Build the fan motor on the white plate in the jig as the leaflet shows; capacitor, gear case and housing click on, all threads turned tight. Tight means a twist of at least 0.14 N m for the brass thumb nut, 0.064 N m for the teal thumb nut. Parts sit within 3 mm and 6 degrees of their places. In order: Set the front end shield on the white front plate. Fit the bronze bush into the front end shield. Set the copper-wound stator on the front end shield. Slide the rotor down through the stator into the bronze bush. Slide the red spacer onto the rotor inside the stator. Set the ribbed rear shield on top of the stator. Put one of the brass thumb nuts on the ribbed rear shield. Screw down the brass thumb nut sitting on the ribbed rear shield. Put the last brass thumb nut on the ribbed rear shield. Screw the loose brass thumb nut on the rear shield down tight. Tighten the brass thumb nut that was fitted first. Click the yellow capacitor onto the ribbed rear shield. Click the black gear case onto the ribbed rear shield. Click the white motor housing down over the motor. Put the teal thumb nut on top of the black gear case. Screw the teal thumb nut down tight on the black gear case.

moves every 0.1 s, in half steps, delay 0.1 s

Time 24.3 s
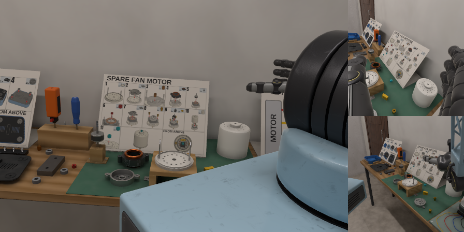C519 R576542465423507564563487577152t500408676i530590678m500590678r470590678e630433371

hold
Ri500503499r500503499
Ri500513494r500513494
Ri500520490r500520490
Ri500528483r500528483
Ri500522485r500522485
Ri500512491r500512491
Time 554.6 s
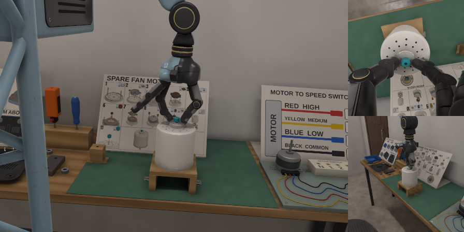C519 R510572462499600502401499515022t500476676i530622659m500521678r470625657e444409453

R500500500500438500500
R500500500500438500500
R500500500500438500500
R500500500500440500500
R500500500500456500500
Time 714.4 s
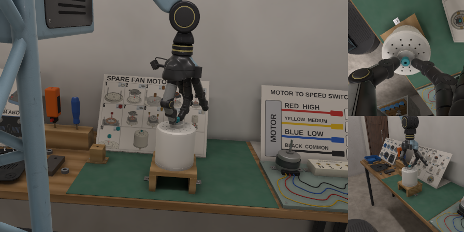C519 R510572462499600500557501582021t500477676i530620661m500521678r470618663e429421457

Rm500503500
Ri500501499r500505496
R500500500500498500500r500504496
R500500500500476500500e516482495
R502498499500442500500
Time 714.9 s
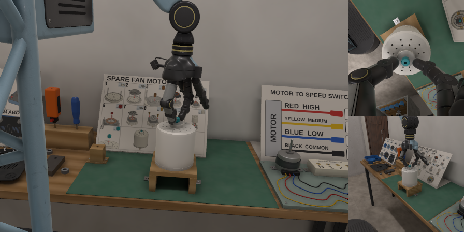C519 R510572462499600500555501584027t500474676i530625657m500524678r470623658e430420457

R503496498500422500500
R502498499500416500500
R498500501501418502500
R498500501501416502500
R502500499500414500500
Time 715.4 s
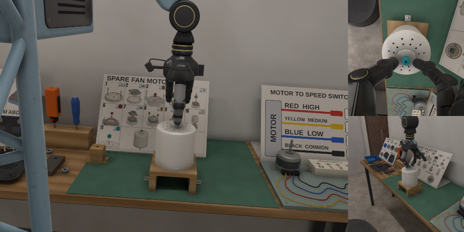C519 R510572462499600500487500599027t500474676i530625657m500524678r470625657e436415455

R499500498500414500500
R499500498500414500500
R500500500500414500500
R500500500498414501500
R500500500498414501500
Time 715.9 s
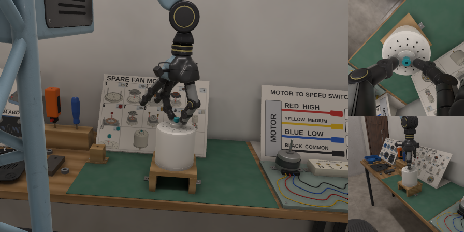C519 R511572462500600500419500559027t500474676i530625657m500524678r470625657e441410453

R500500500501414502500
R500500500501414502500e539474485
R499498498501412502500
R499500498500410500500
R499500498500410500500
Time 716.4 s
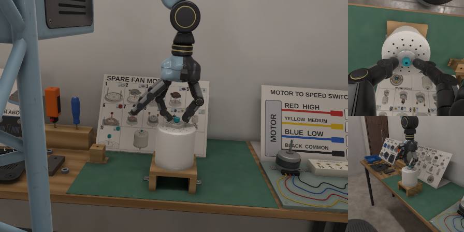C519 R510572462500600500402500482027t500474676i530625657m500524678r470625657e451404450

R500500500500410503500
R502500499500406503500
R500500500501402502500e551476478
R498498501501400502500
R500498500500400500500
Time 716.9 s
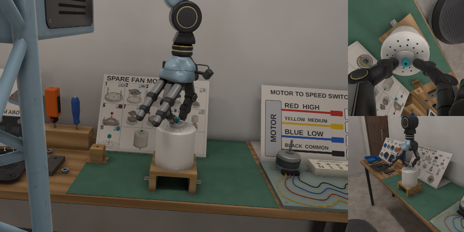C519 R510572462500600500450500413027t500474676i530625657m500524678r470625657e463399445

R500500500500396500500e555480473
R500500500501394502500
R502500499501394502500
R502500499501398502500
R498500501500432503500
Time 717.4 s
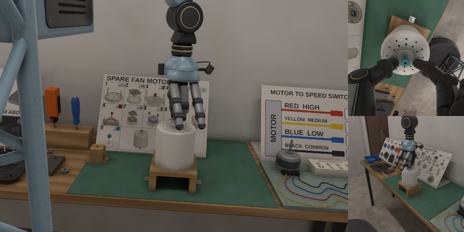C519 R511572462500600500544500410027t500474676i530625657m500524678r470625657e476395438

R500498500500474500500
hold
R499500498500502500500
hold
hold
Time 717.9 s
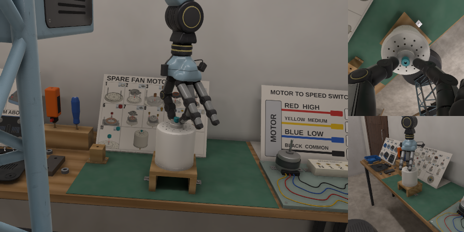C519 R510572461500600500561500421027t500474676i530625657m500524678r470625657e477394438

R501500502
R500500503501500502500
Re500502500
hold
hold
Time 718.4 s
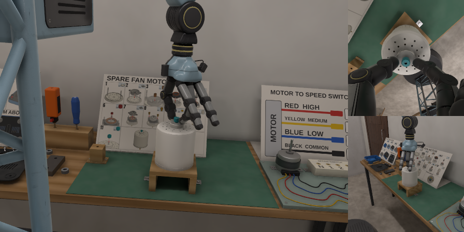C519 R511572462499600500561501421027t500474676i530625657m500524678r470625657e477395438

hold
hold
Rt500502500m500498500
Rt500505500m500495500
Rm500495500
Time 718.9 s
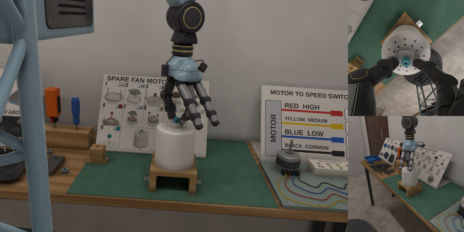C519 R511572462499600500561501421025t500474676i530625657m500523678r470625657e477395438

Rt500505500m500495500
Rt500505500m500495500
Rt500505500m500495500
Rt500501500m500498499
Rt500502499i500496503m500495498r500496504
Ri500494505r500494505
